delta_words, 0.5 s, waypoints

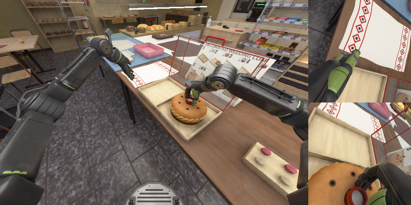R 193 374 400, 0 100 -1, -17 1 99, 45, tips 14 17 124, 24 77 125, 6 77 125, -10 42 57, -22 41 51. L -78 260 570, 90 28 32, 41 -79 -46, 29, tips 55 -104 74, 27 -144 96, 4 -153 102, -18 -145 97, -40 -125 83. Base. Camera 478, 0 70 71, 100 0 0

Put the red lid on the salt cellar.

R right 1 up 20 tipaway 0 open 5t500498500i500502500m500502500r500499508l500498507 L left 15 up 5 near 19 tipaway 3 cw 5 tipleft 5 close 1t500500500i500500500m500500500r500500500l500500500 B501500500
